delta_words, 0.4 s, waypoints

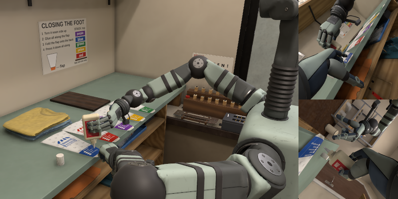R -177 428 852, -93 27 -26, 26 -2 -96, 23, tips 12 18 105, 17 54 106, 3 53 106, -10 53 102. L -113 526 793, -28 86 43, 46 51 -73, 61, tips 12 10 103, 13 -89 104, 5 -37 63, -9 -34 55. Base. Camera 1331, 2 35 94, 100 -4 0

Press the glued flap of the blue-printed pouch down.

R right 1 up 1 away 2 close 15t500515497i500492498m500496499r500498499 L right 1 away 1 close 1t500500500i500500500m500500500r500500500 B500500500
